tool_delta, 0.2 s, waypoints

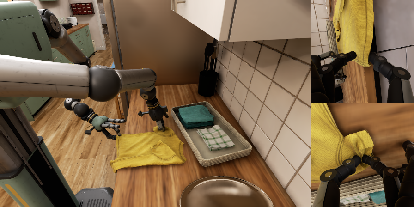R 16 594 671, 28 96 3, 6 -5 100, 0, tips 0 -11 145, 23 78 145, 0 6 148, -23 84 143. L -221 600 623, 80 46 -38, -42 89 18, 21, tips 0 20 145, 23 -100 132, 0 -18 146, -23 -100 132. Base. Camera 1524, -2 55 84, 100 4 0

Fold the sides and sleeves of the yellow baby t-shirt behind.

R502500503500500500500t500509497i500500500m500484492r500504497 L499503500500500500492t500495500i500497497m500504500r500496496 B500500500
